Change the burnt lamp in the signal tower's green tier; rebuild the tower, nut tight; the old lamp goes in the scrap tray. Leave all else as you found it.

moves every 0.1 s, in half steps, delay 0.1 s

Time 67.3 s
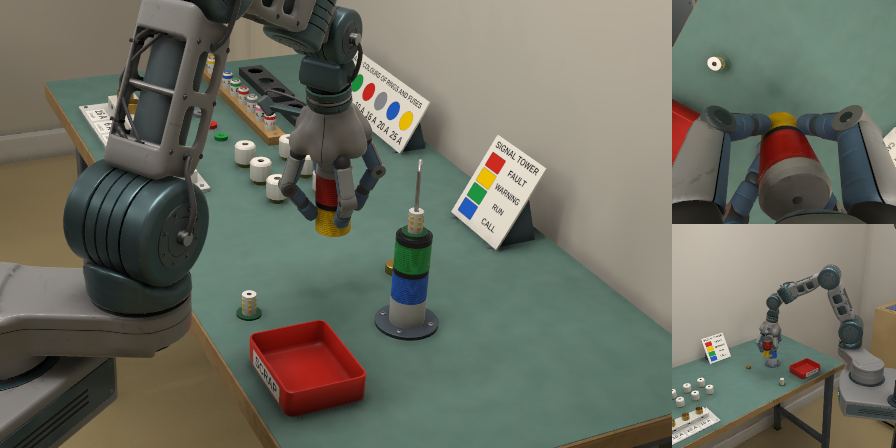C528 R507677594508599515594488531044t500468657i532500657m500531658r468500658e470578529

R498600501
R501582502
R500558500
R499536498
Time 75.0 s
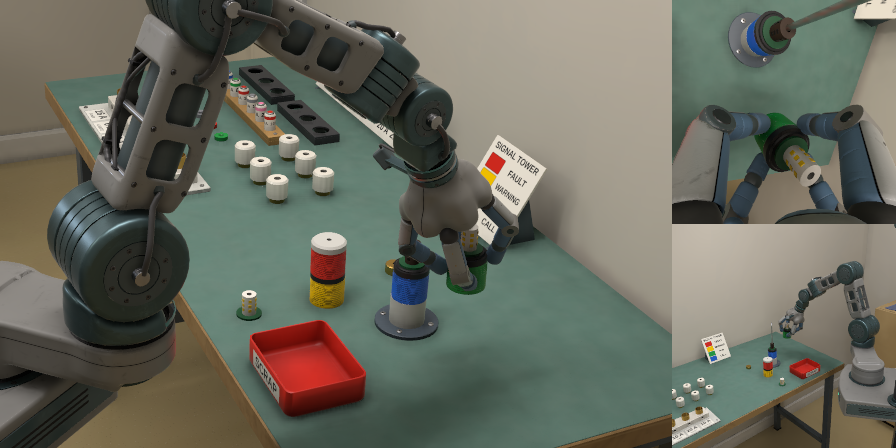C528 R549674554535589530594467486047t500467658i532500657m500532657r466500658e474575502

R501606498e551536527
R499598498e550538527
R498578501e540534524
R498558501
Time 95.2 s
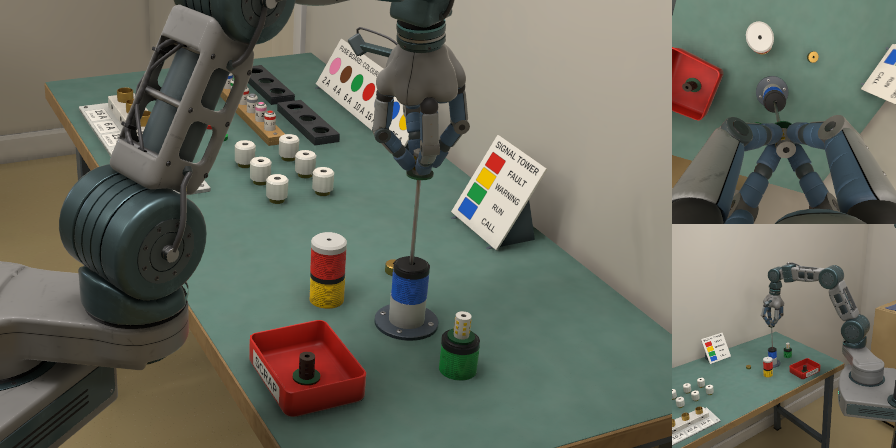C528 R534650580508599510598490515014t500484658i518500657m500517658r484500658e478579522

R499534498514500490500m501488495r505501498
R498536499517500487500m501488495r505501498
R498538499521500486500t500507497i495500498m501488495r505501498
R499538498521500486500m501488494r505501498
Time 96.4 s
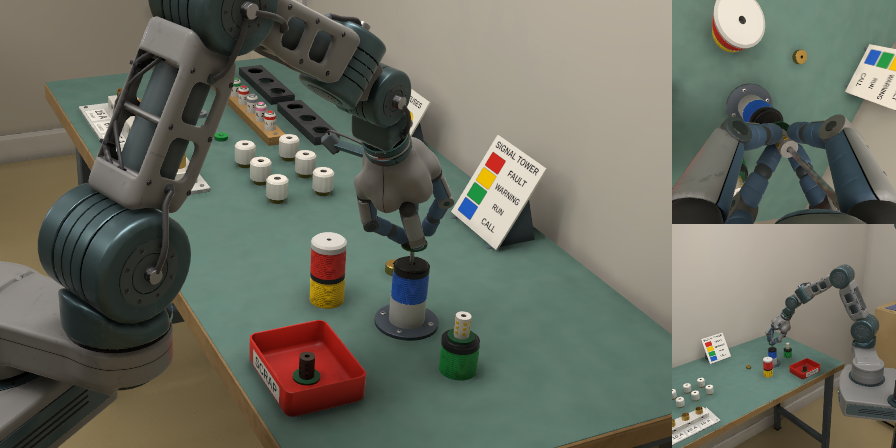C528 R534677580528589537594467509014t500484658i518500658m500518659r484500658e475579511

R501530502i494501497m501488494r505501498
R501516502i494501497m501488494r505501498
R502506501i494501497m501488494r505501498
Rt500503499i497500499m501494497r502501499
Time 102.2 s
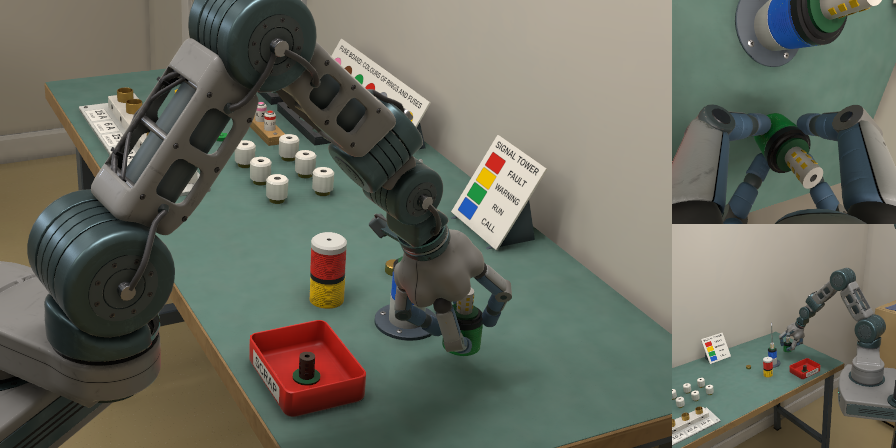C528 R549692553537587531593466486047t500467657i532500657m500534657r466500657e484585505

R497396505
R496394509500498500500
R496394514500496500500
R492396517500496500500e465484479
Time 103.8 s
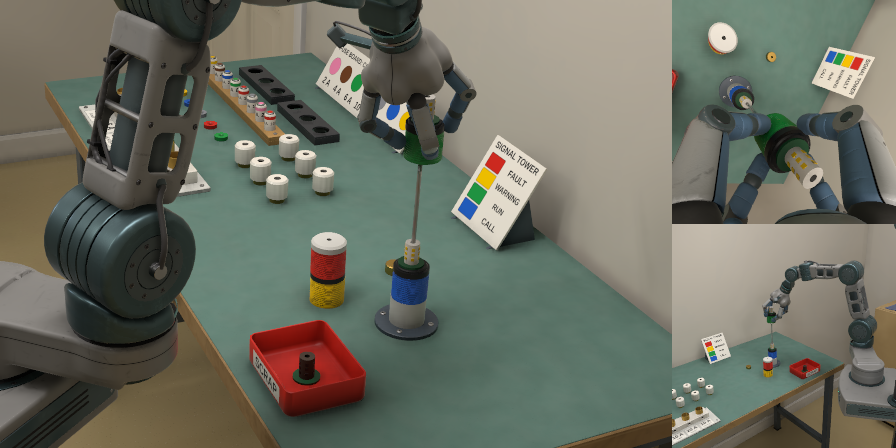C528 R534641580528588537594467508047t500467657i532500657m500534657r466500657e467573504

R499538498
R499526498
hold
R500502500
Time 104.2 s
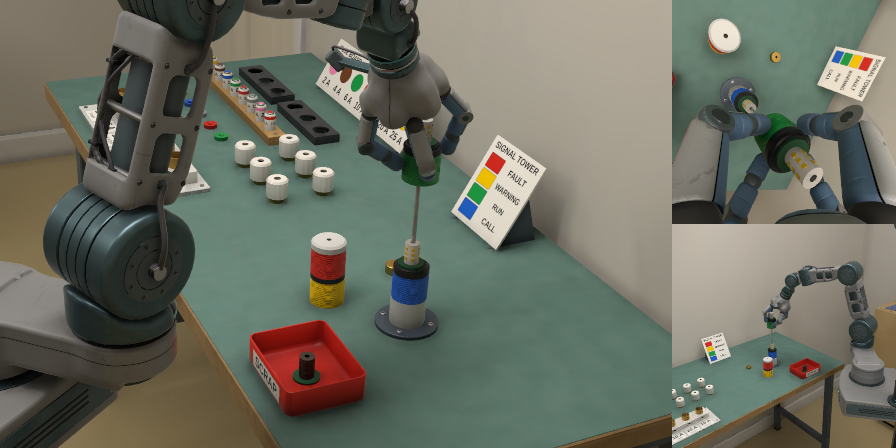C528 R534648580528588537594467508047t500467657i532500657m500534657r466500657e467574505

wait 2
R500500500t500507498m499488496
R498502501m499488496
R498506501m499488496
R498508501498500501500m499488496
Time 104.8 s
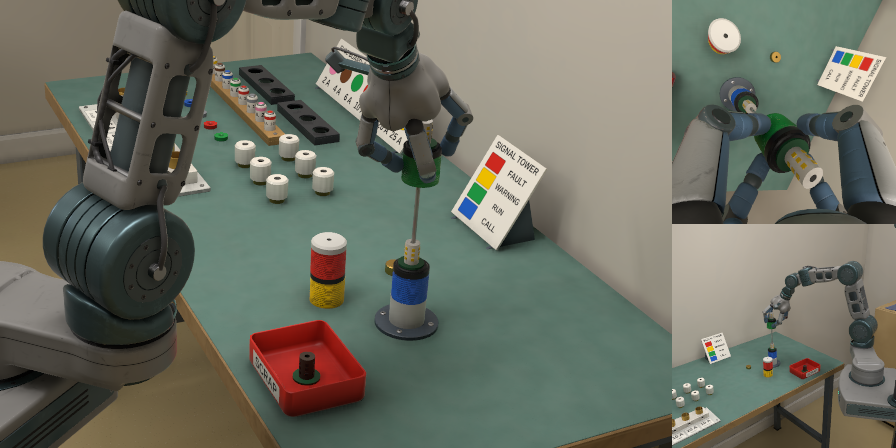C528 R534648580528588537594467508047t500467657i532500657m500534657r466500657e468574505

R500510500m499488496
R500510500m498488496
R499510498m498488496
R499510498m498488496
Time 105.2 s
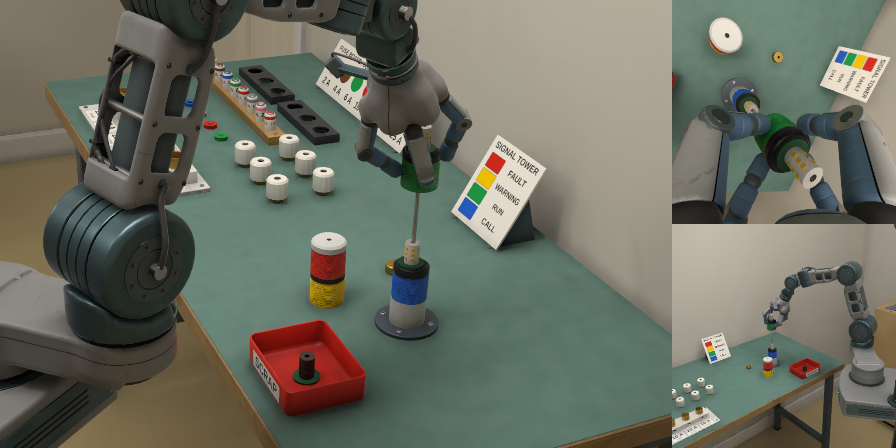C528 R534650580528589537594467509047t500467657i532500657m500534657r466500657e468574505

R500510500m498488496
R500510500m498488496
R500510500m498488496
R500508500m498488496
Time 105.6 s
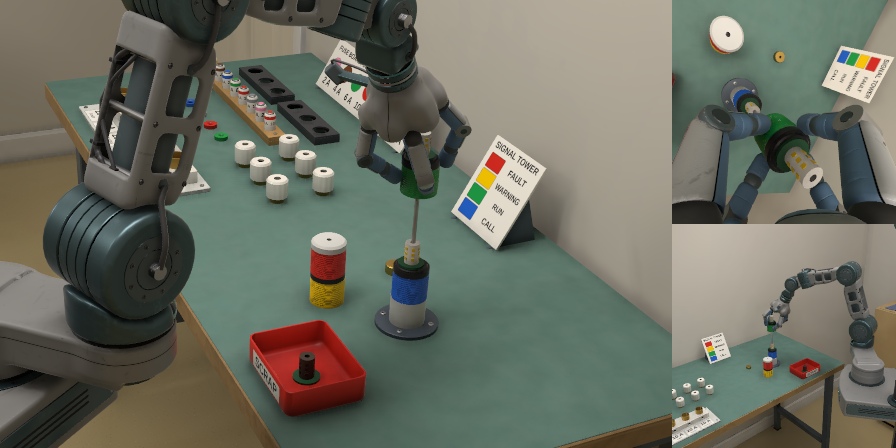C528 R534653580528589537594467509047t500467657i532500657m500534657r466500657e468574506

R500508500m498488496
Rm498488496
Rm498488496
R498500501m498488496
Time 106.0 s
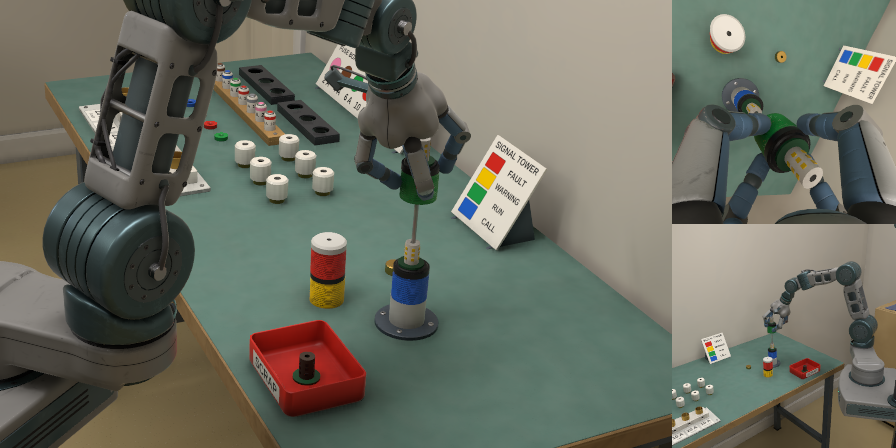C528 R534654580528589537594467509047t500467657i532500657m500534657r466500657e469574506

Rm498488496
R500502500m498488496
R500514500m498488496
R500530500m498488496
R500544500m498488496
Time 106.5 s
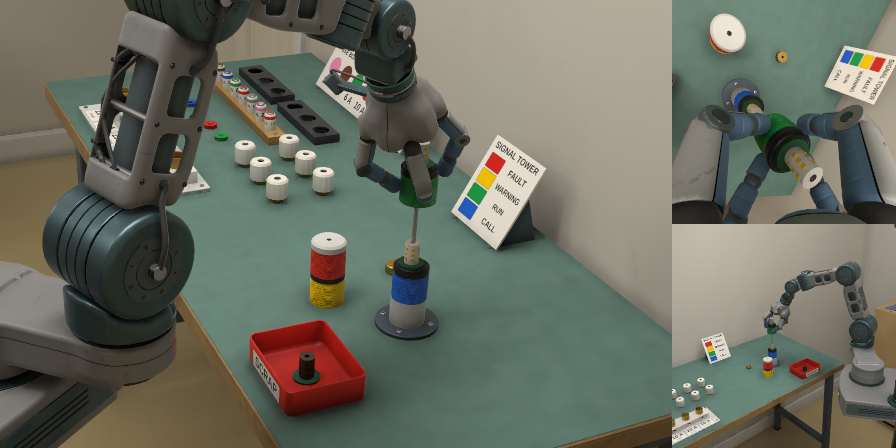C528 R534657580528589537594467509047t500467657i532500657m500534657r466500657e469575507

R500554500m498488496
R500560500m498488496
R500560500m498488496e518518511
R499558498i490500497m498488496r512500496
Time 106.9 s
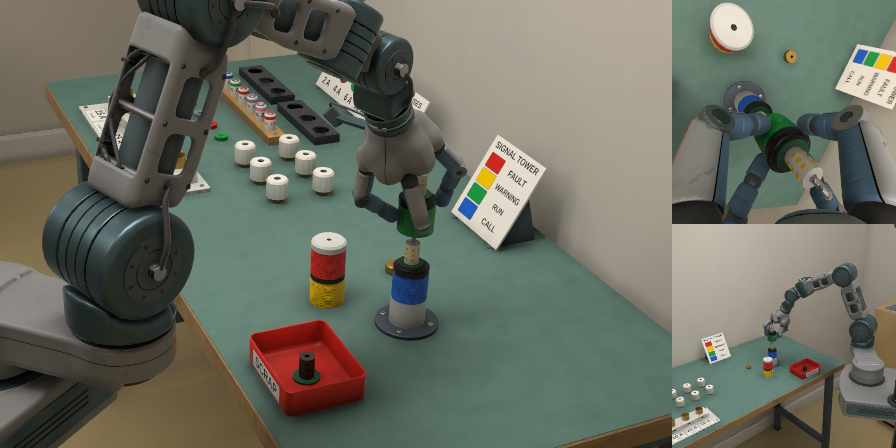C528 R534668580528589536594467509047t500467657i532500657m500534657r466500657e472576509

R499552498m498488496
R498542501m498488496
R500526500m498488496
R499516498m498488496
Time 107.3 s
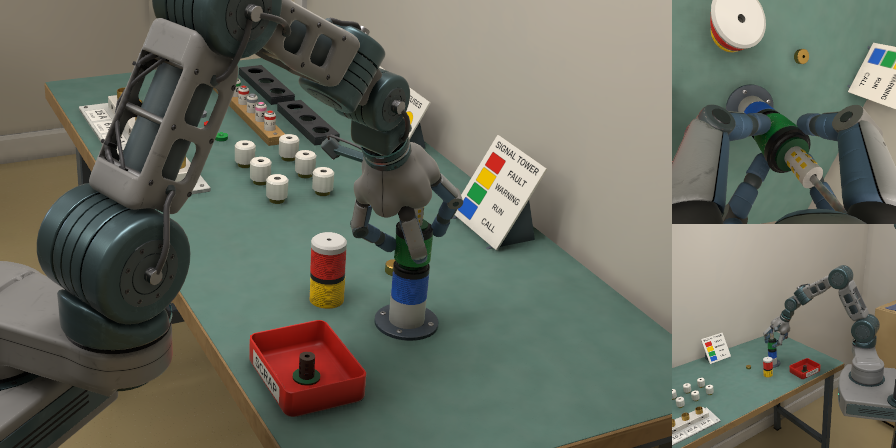C528 R534678580528589536594467509047t500467657i532500657m500534657r466500657e475580512

R500512500m498488496
R501508502m498488496
Rt500505499i492500498m498491497r509500497
Rt500502499i497500499m499497499r503500499
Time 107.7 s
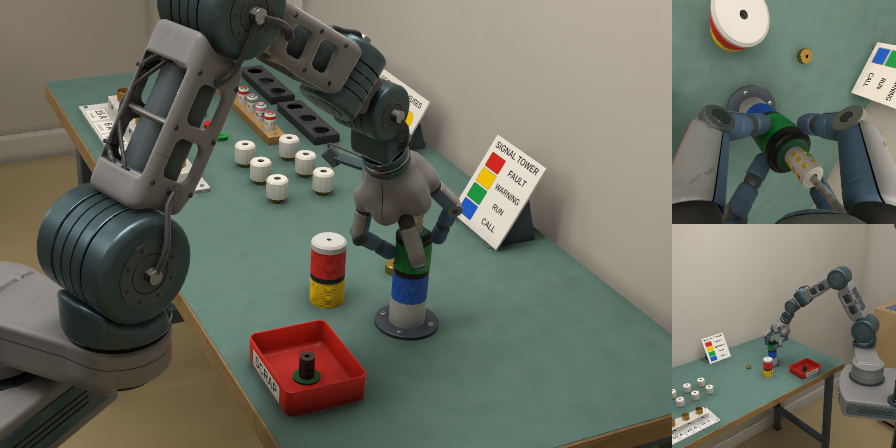C528 R534680580528589537594467509047t500467657i533500657m500534657r466500657e476581513

Rt500499500i501500500m500501500r499500500
Rt500497500i503500500m500503500r497500500
Rt500495500i505500500m500505500r495500500
Rt500492500i509500500m500508500r492500500
Rt500494500i507500500m500506500r494500500
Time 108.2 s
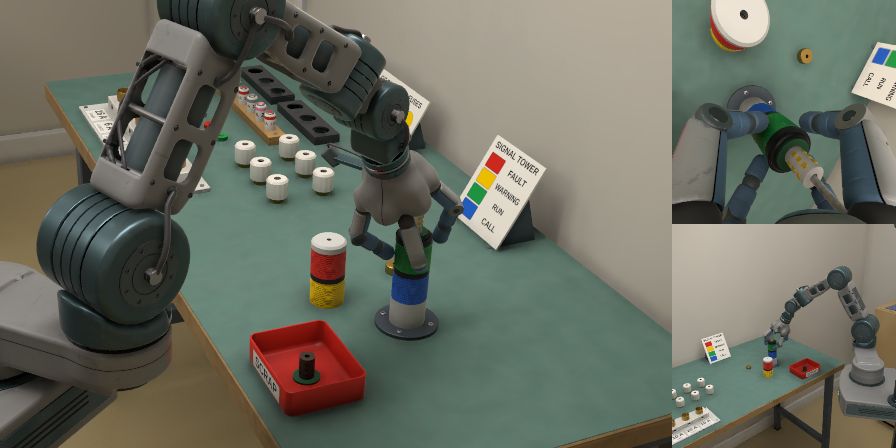C528 R534680580528589537594467509056t500463657i537500657m500538657r462500657e476581513

Ri504500500
R500498500t500500501m500500501r500500501
R500488500i499500500m500499500
R500474500
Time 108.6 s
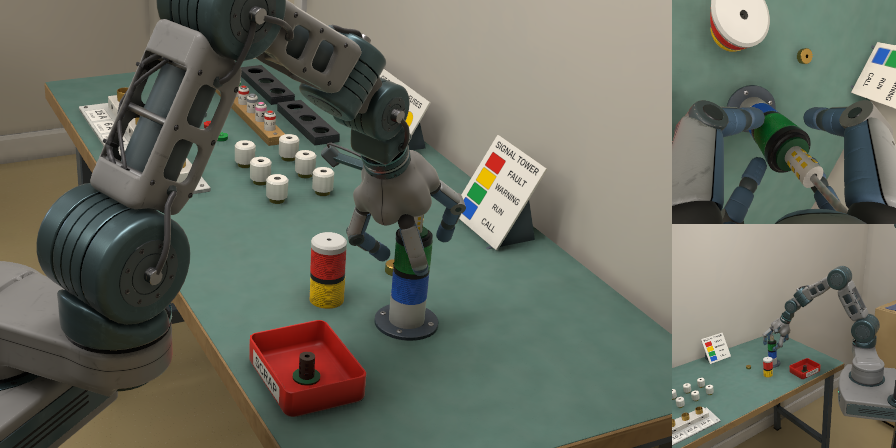C528 R534680580528589537594467509065t500458658i542500657m500542658r458500657e476581513

R498458501
R498450499t500500499
R497458497
R496472493
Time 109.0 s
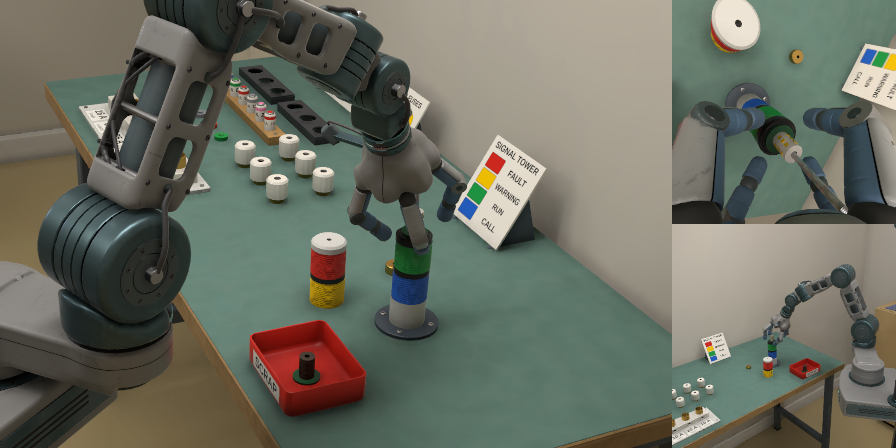C528 R534671580528589537594467509063t500459658i541500657m500541657r458500658e473578510

R484478480
R467478464499498502500
R448478457497496503500
R435486463493494506500
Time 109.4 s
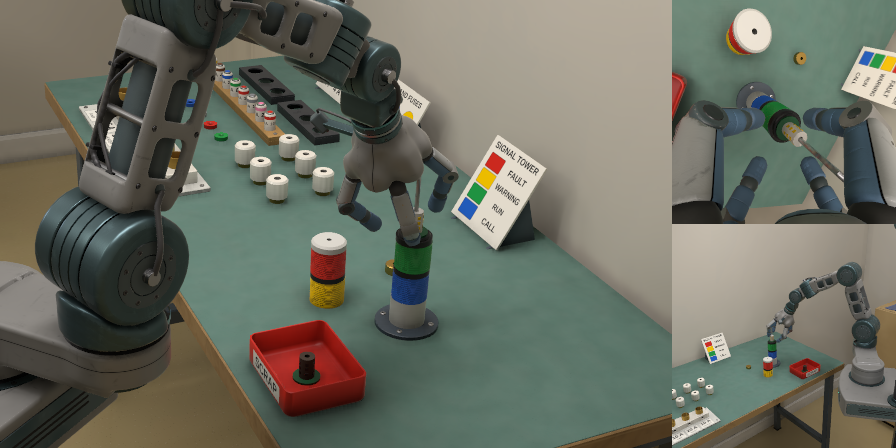C528 R529666574527589536594468509063t500459657i541500657m500541657r458500658e469575505

R432502486488492510500
R434520515482490511500
R439542547479486514500
R445554568479484514500
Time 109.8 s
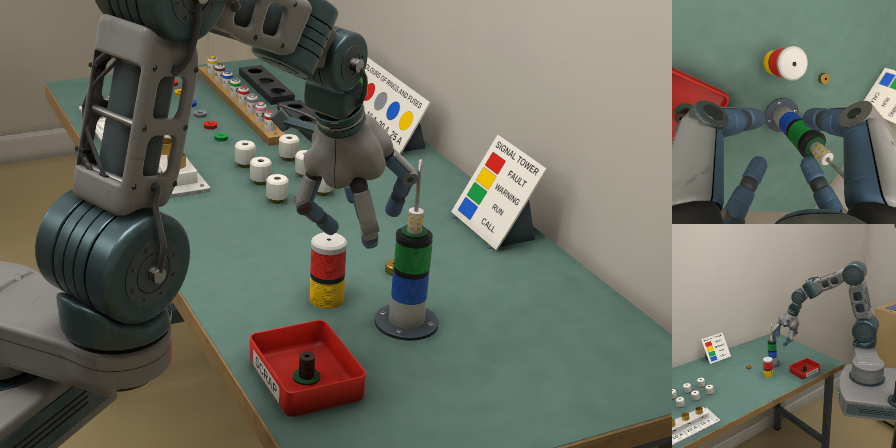C528 R512670575517595528595477520063t500459657i541500657m500541657r458500658e465574505

R458554572481486512500
R469548565484490509500
R478536548489494505500
R488522531493496504500
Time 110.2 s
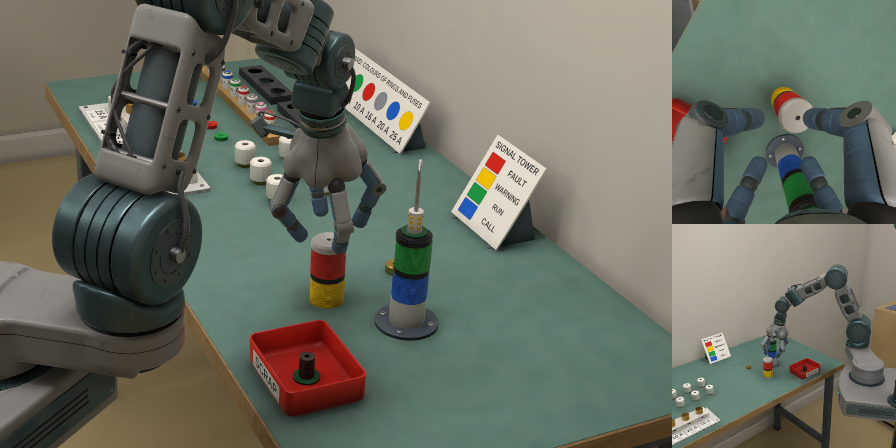C528 R505680588508598517594487530063t500459657i541500657m500541657r458500658e470578523

R496510514e506512515
Re502506499
hold
R501498502
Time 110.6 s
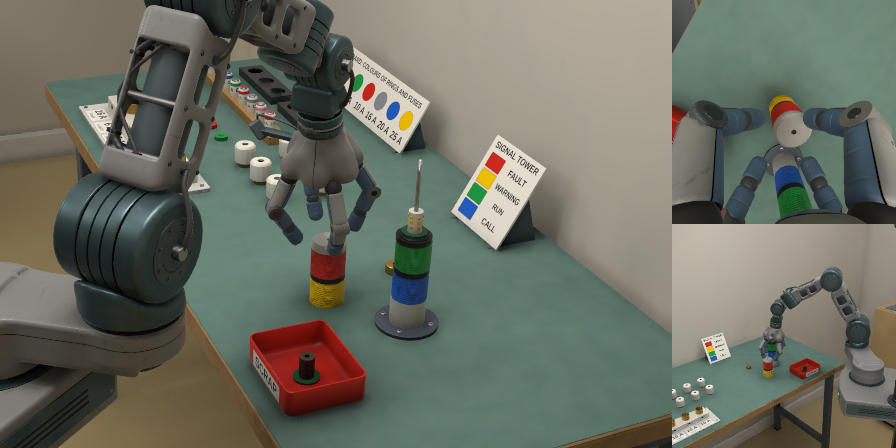C528 R504681590507599516594488531063t500459657i541500657m500541657r458500658e470580525

R501500504
R505500509
R507504517
R507510519499498498500
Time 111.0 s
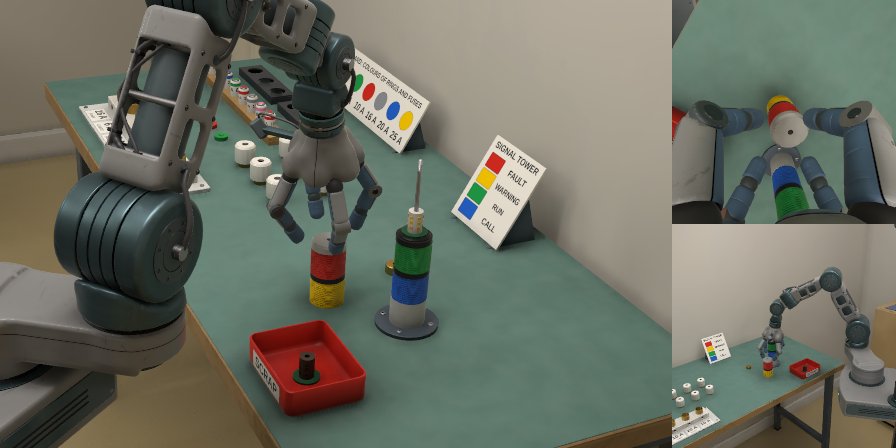C528 R505682592507598516594488531063t500459657i541500657m500541657r458500658e471580527

R506518515
R505530509502500499500
R503546503
R502556499
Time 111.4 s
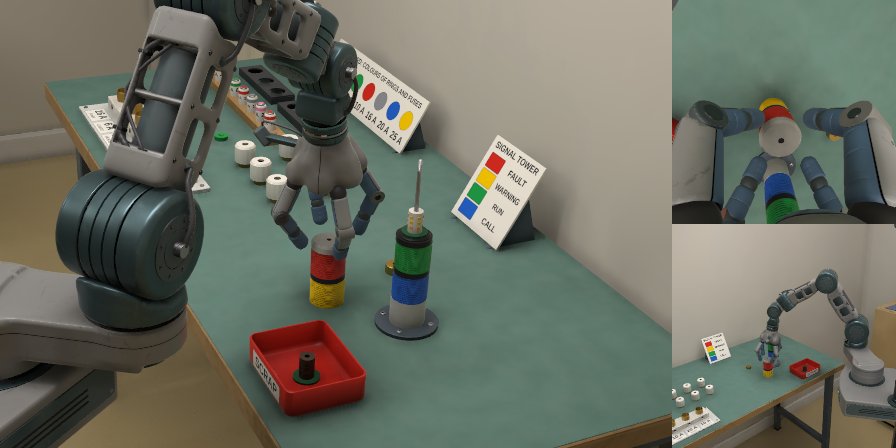C528 R506688594508598516594488532063t500459657i541500657m500541657r458500658e473583531

R500560500
R498558501
R499552498
R499536498
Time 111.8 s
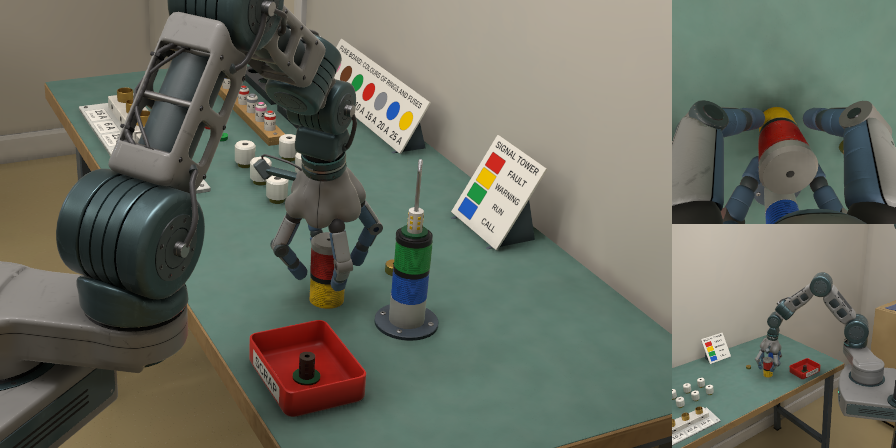C528 R506700594508598516594488532063t500459657i541500657m500541657r458500658e476588537

R500522500
R500512500
R500504500
hold
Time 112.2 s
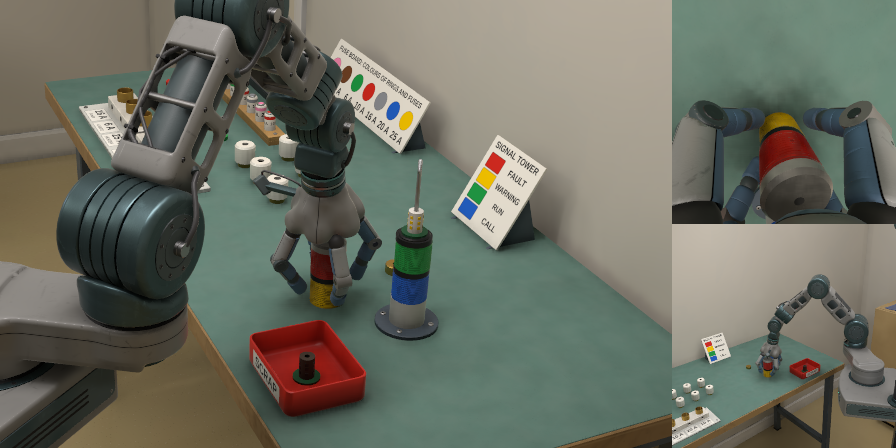C528 R506704594508598516594487532063t500459657i541500657m500541657r458500658e477589538

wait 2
Rt500504500i495500500m500495500r506500499
hold
Rt500504500i495500500
Rt500504500i495500500m500495500r505500500
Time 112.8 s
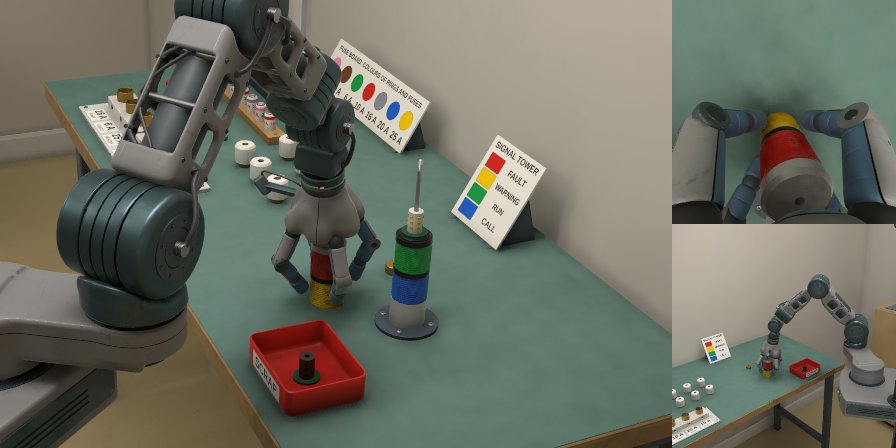C528 R506704594508598516594487532056t500462657i537500657m500537657r463500657e477589538

Rt500504500i495500500m500495500
Rt500504500i495500500r504500500
Rt500504500i495500500m500495500r504500500
R500498500t500499500i499500500m500499500r501500500
R500488500t500502499i495500498m500495498r505500498
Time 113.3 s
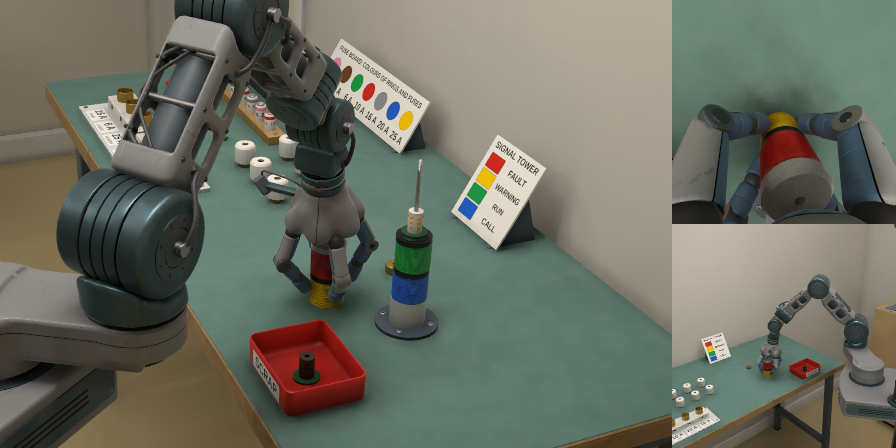C528 R506704594508598516594487532047t500466657i533500658m500533658r466500657e477589538

R500476500t500506498i490500496m500491496r510500496e494492485
R500454500t500508497i487500495m500488495r513500495e489484476
R502432499m500489496e485474471
R502412499e481466464
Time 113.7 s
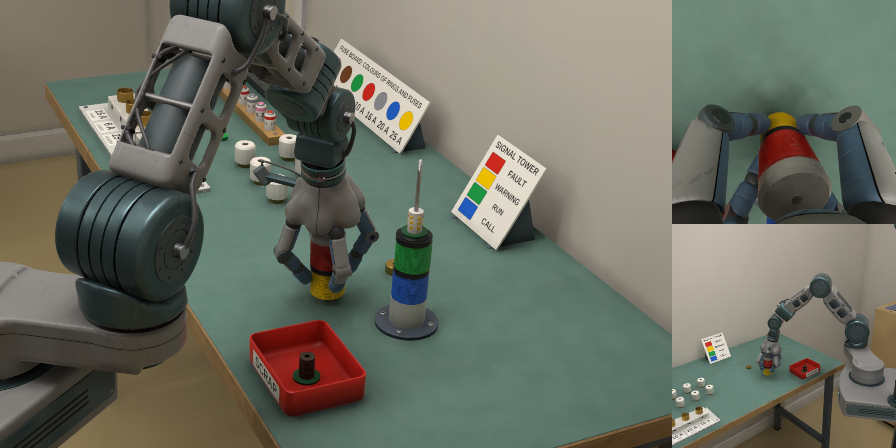C528 R506698594508598516594487532045t500467657i532500657m500531657r467500657e475587535

R502402499e481468462
R506396498e483472461
R510394497498502501500
R513394494
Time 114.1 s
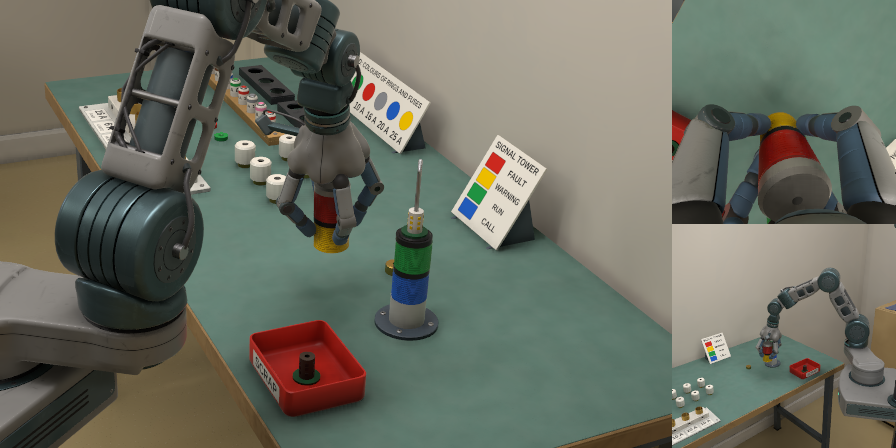C528 R507678594508598517594487532045t500467656i531500657m500531657r468500657e471580527

R517396493500504500500
R524398491500504500500
R532402487500506500500
R543412481498508501500
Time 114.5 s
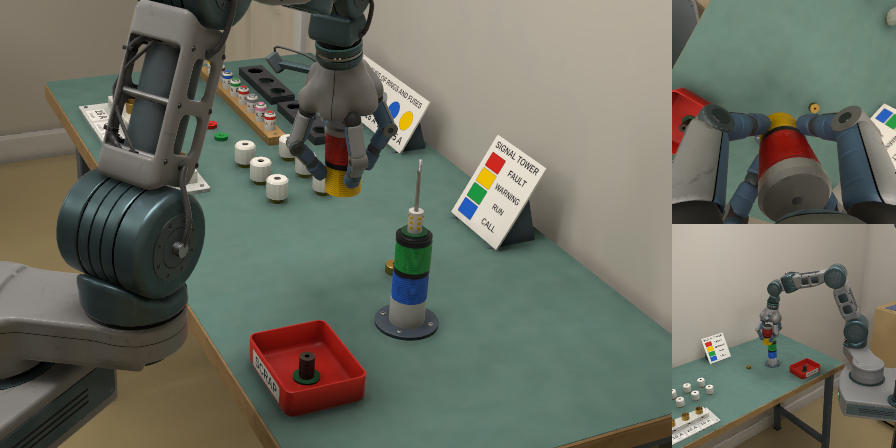C528 R511656592508598516595487529045t500467656i531500657m500531657r468500657e469576521

R555426474498510501500
R568446470500512500500
R575464466500514500500
R570480467500512500500
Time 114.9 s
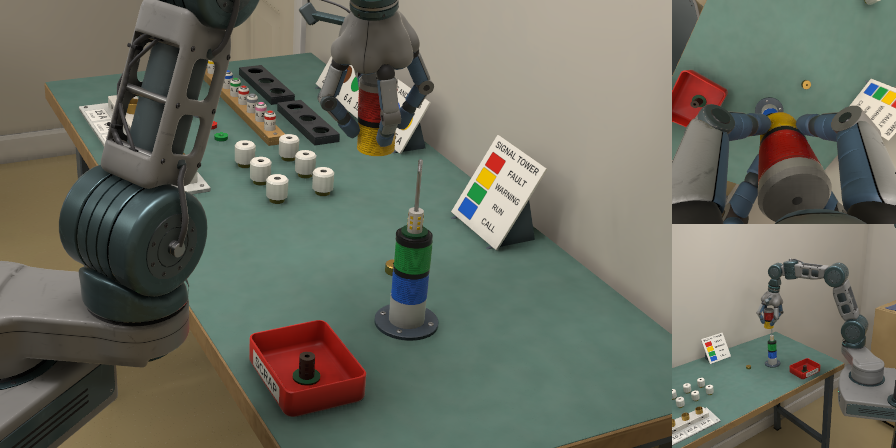C528 R524639586509598515597488521045t500467656i531500657m500531657r468500657e473576520

R557492473500510500500
R535510484499508498500
R515526494e508508498
R504540499
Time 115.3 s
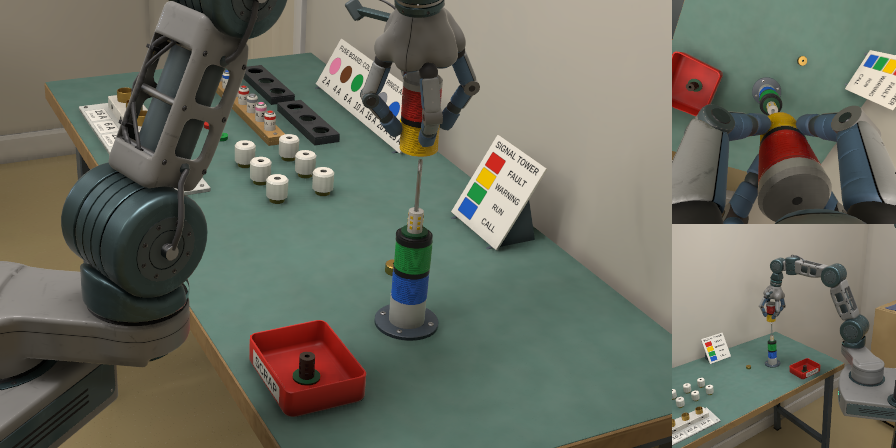C528 R534639581510598515598487515045t500467656i531500657m500531657r468500657e477578520

R500544500500500500500
R498536501
R498524501
R499510498
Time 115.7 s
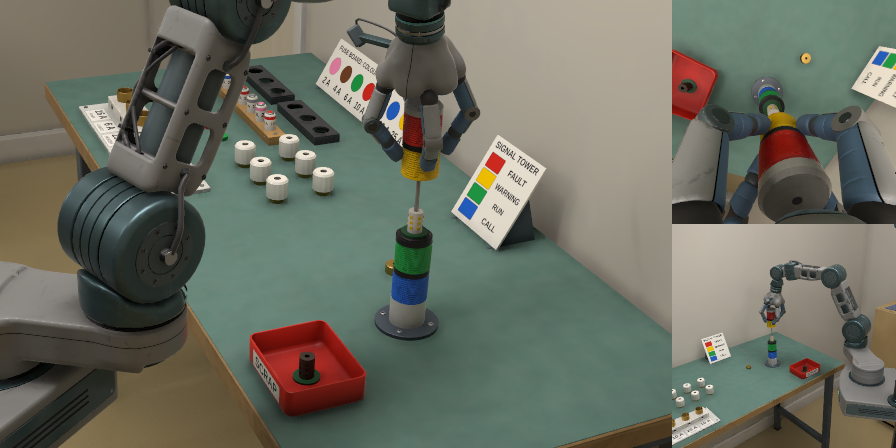C528 R534646581510598514598488515045t500467656i531500657m500531657r468500657e477579520

R500504500
hold
hold
R500502500
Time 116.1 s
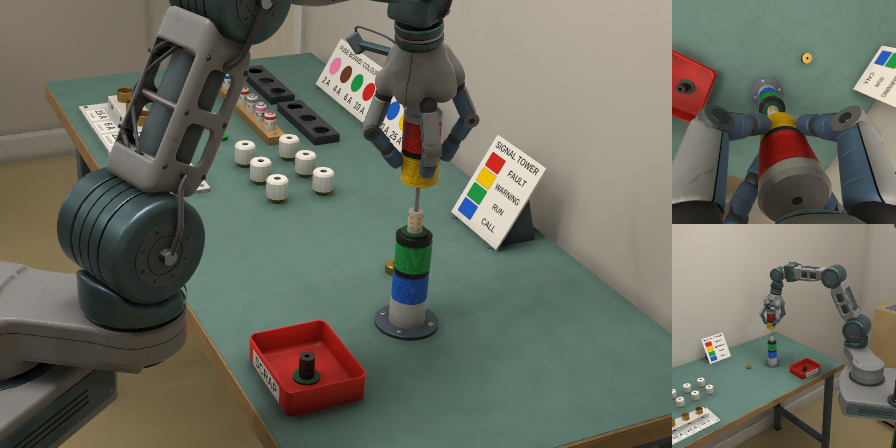C528 R534648581510598514598488515045t500467656i531500657m500531657r468500657e478579520

R501506498499500502500
R501510498
R502512499
R500514500
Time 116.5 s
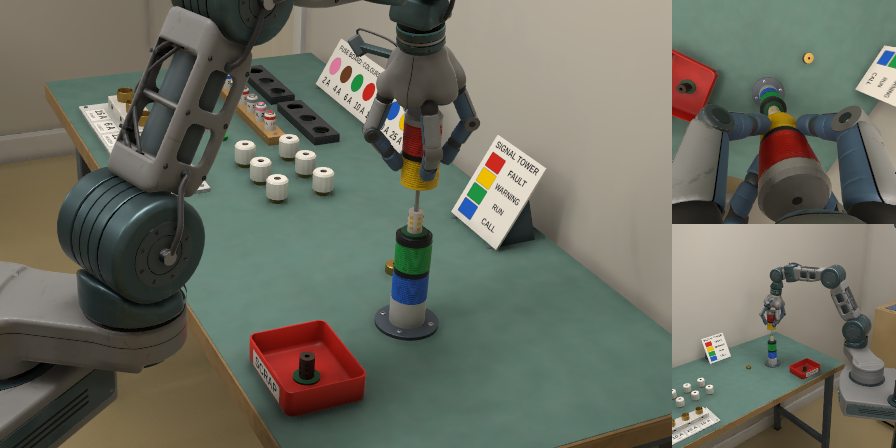C528 R535649580509599514598489515045t500467656i531500657m500531657r468500657e478579520

R498514501
R498516501
R500516500
R500516500
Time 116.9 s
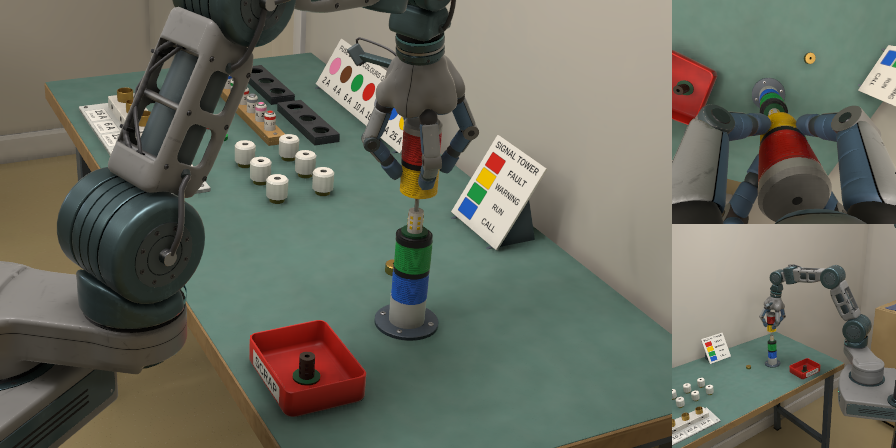C528 R535653581509599514598489515045t500467656i531500657m500531657r468500657e478580520

R500516500
R500526500
R499534498
R500532500
